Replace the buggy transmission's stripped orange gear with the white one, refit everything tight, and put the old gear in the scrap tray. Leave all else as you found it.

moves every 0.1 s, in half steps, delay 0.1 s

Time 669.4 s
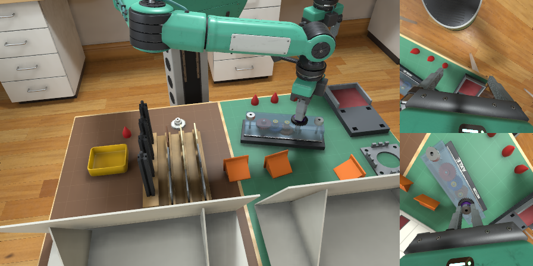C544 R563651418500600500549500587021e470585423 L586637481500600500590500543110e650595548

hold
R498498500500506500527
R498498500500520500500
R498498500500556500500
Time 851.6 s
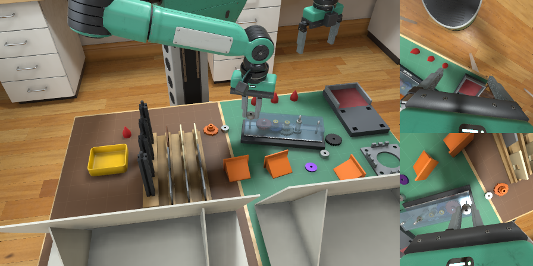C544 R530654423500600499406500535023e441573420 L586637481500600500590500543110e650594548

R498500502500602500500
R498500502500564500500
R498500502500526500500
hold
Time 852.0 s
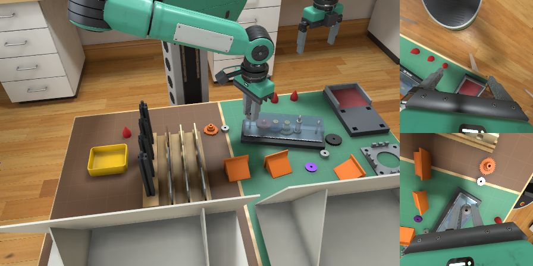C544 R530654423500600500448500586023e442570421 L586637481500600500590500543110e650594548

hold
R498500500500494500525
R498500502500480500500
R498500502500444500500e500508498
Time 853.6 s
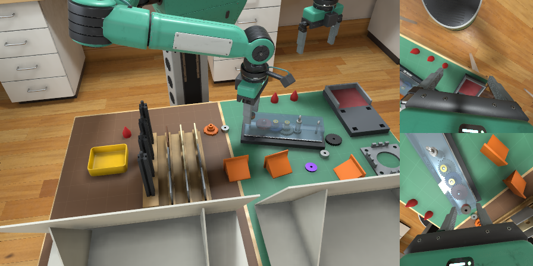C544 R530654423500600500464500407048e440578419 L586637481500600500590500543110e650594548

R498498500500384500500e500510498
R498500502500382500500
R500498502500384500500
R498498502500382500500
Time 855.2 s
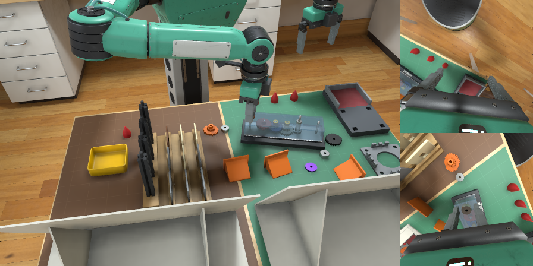C544 R530654423500600500530500596024e438585418 L586637481500600500590500543110e650595548

R498498500498592500500
R498498500500612500500
R498498500500616500500e504492500
R498498500500618500500
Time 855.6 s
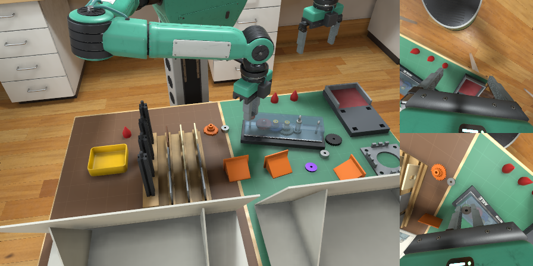C544 R530654424500600500574500567022e438585418 L586637481500600500590500543110e650595548

R498498500500618500500
R498498500500618500500e504490502
R498498500498618500500
R498498500498616500500
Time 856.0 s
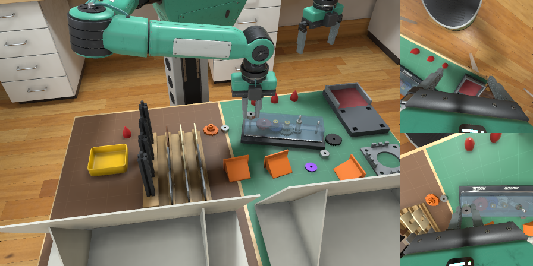C544 R531654424500600500599500489022e438583418 L586637481500600500590500543110e650594548

R498498500500616500500
R498498500500616500500e506488502
R498498500498616500500
R496498500498616500500
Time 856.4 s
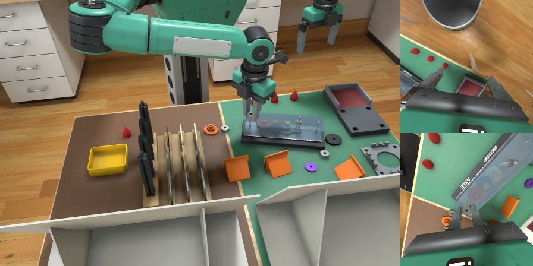C544 R531654424500600500558500419022e439581419 L586637481500600500590500543110e650594548

R496498500500616500500
R496498500500616500500e504488502
R496498500500616500500
R496498500500618500500
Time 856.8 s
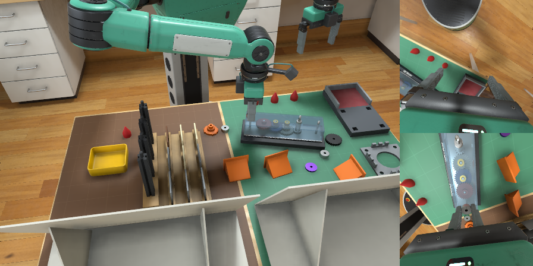C544 R531654423500600500480500402022e439579419 L586637481500600500590500543110e650594548

R496498502500618500500
R498498502500618500500e506488502
R498498502500616500500
R498498502500614500500
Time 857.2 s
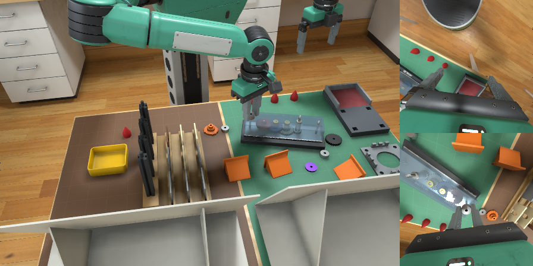C544 R531654423500600500413500451022e440576420 L586637481500600500590500543110e650594548

R498498502500616500500e508484504
R498498502500618500500
R498498502500618500500
R498498502500618500500
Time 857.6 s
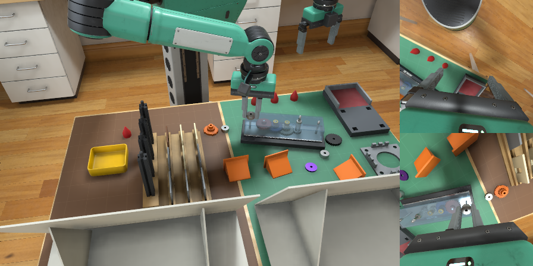C544 R530654423500600500405500531022e441573420 L586637481500600500590500543110e650594548

R498498502500608500500e508482504
R498498502500570500500
R498498502500528500500
hold
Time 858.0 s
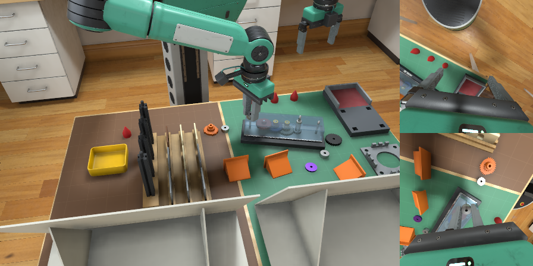C544 R530654423500600500448500585022e442570421 L586636481500600500590500543110e650594548

hold
R498498500500494500526
R498498500500482500500
R498498502500446500500
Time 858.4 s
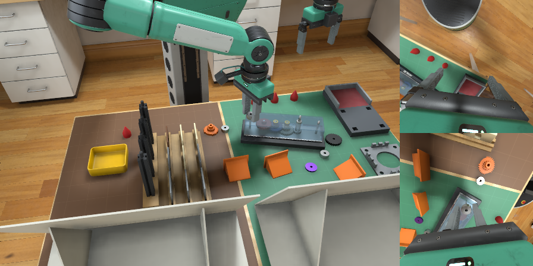C544 R530654423500600500447500585041e442570421 L586637481500600500590500543110e650594548

R498500502500408500500
R498498502500386500500
R498498500500384500500
R498498500500384500500e500512498
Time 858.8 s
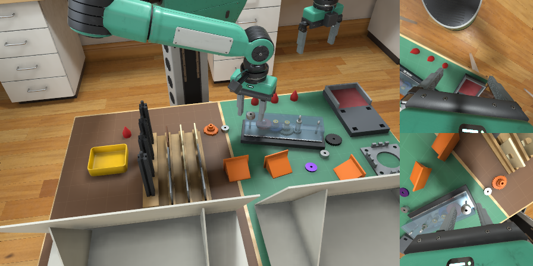C544 R530654423500600500406500535048e441573420 L586637481500600500590500543110e650594548

R498500502500384500500
R500498502500384498500
R498498502500384498500
R498498500500384500500
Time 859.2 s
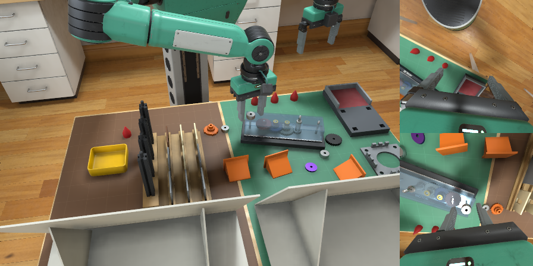C544 R531654423500600500411500454048e440576420 L586637481500600500590500543110e650594548

R498498500500384500500e504510498
R498500502500384500500
R498500502500382500500
R498498502500384500500
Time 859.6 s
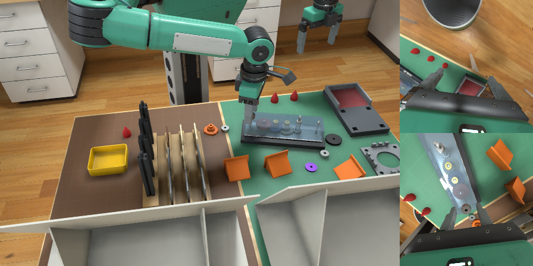C544 R530654424500600500475500403048e439578419 L586637481500600500590500543110e650594548

R498496500500384500500
R498498502500384500500e500510498
R500500502500384500500
R500498502500384500500
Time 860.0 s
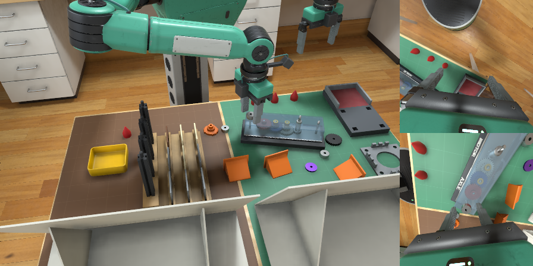C544 R530654423500600500555500416048e439581419 L586636481500600500590500543110e650594548

R498500500500384500500e498512498
R498498500500382500500
R498498502500384500500
R498498502500384500500e504506500
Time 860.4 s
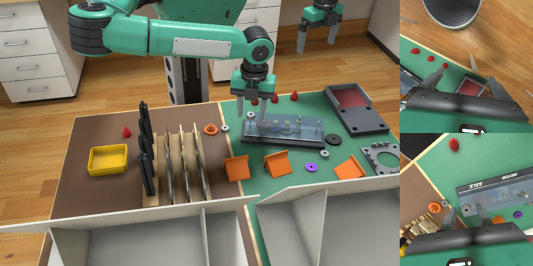C544 R530654423500600499599500485048e438583419 L586636481500600500590500543110e650594548

R498498502500382500500
R498498502500384500500
R498498502500384500500
R498498500500384500500
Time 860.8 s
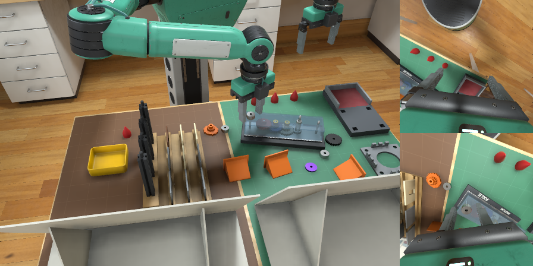C544 R530654424501600500577500563048e438584418 L586637481500600500590500543110e650594548

R498498500500392502460e506502500
R498500500500436502460
R500498502500490500460
R498498502500550500476
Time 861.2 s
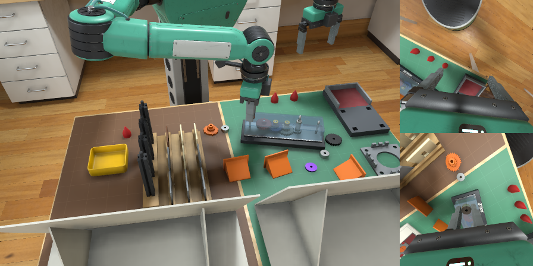C544 R530654423500600500529500596023e438585418 L586637481500600500590500543110e650595548

R498498500500592500500
R498498500500614500500
R498498500498616500500
R498498500498616500500e502492500
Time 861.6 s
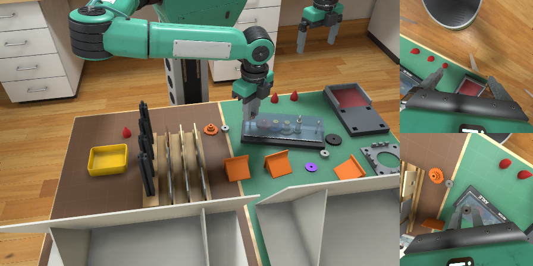C544 R530654423500600500581500559022e438585418 L586636481500600500590500543110e650595548

R498498500498618500500
R498498500500616500500e506486502
R498498502500618500500
R498498502500616500500
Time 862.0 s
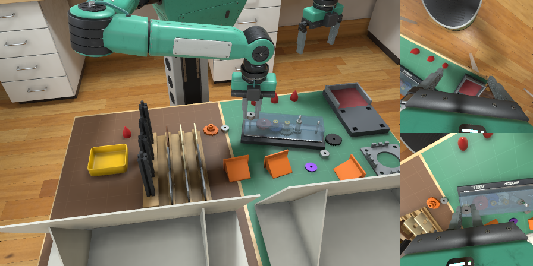C544 R530654423500600500598500479021e439583419 L586637481500600500590500543110e650594548

R498498502498616500500
R498498502498616500500
R498498502498616500500e506488502
R498498502500618500500
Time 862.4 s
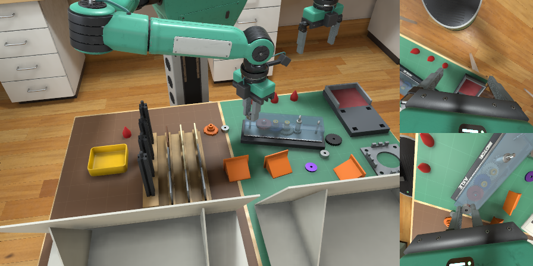C544 R530654423500600500550500413021e439582419 L586637481500600500590500543110e650594548

R498498502500616498500
R498498502500616498500
R498498500500618500500e506486502
R498498500500616500500
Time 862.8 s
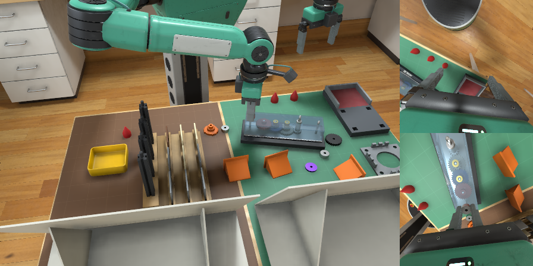C544 R530655423500600500469500405021e439580419 L586637481500600500590500543110e650595548

R498498500500618500500
R498498500500616500500
R498498500500616500500e506488502
R498498500500616500500
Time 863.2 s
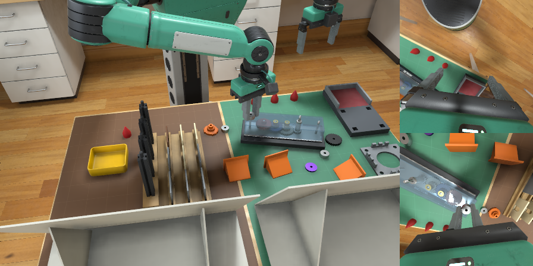C544 R530655423501600500409500459021e440577420 L586637481500600500590500543110e650594548

R498498500500618500500
R498498500500616500500e508484504
R498498500500616500500
R498498500500616500500
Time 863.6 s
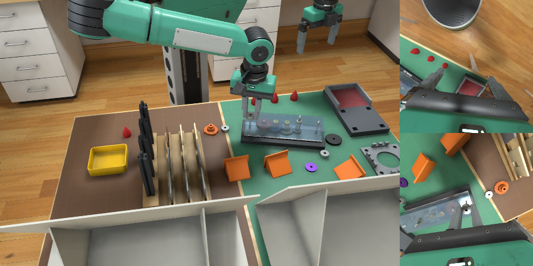C544 R531655423500600500408500540021e441574420 L586637481500600500590500543110e650594548

R498498500500610500500
R498498500500572500500
hold
hold
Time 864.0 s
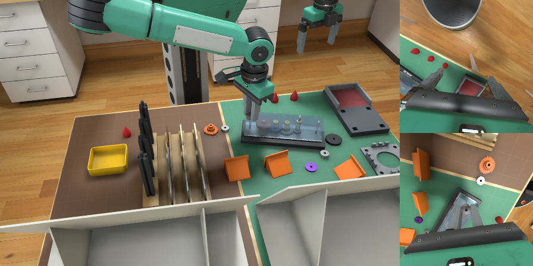C544 R531655423500600500450500586021e441571421 L586637481500600500590500543110e650594548

R498498500500500500500
R498498500500500500527
R498498500500494500500
R498498502500482500500
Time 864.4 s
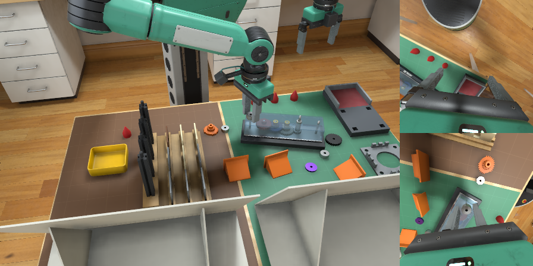C544 R531655423500600500450500586042e441571421 L586637481500600500590500543110e650594548

R498498502500446500500
R498498502500408500500e500510498
R498500502500386500500
R498498502500384500500
